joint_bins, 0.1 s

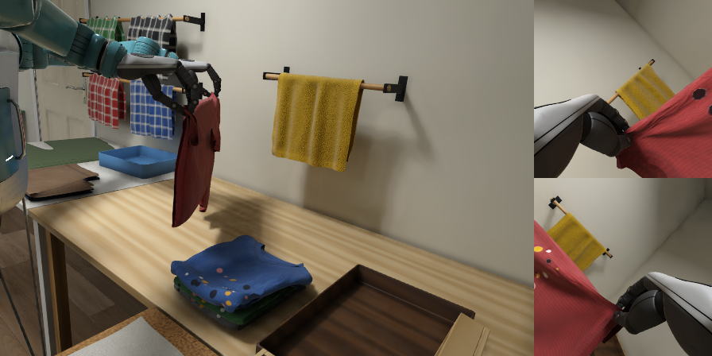R joints 113 30 -103 124 28 -79 98, 540 -46 373, 54 9 -83, 82 13 55, 0, tips 16 43 122, 21 57 125, 4 57 124. L joints 95 78 -83 123 29 -58 71, 565 373 373, 55 9 -83, -82 -13 -55, 0, tips 16 -41 123, 21 -55 124, 5 -55 124. Torso joints 316. Base. Camera 641 -785 462, 9 95 -28, 99 -7 8

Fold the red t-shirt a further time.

129 134 128 126 125 137 123 0 128 128 128 128 128 128 128 128 128 129 123 130 130 124 118 132 0 128 128 128 128 128 128 128 128 128 128 128 128 128
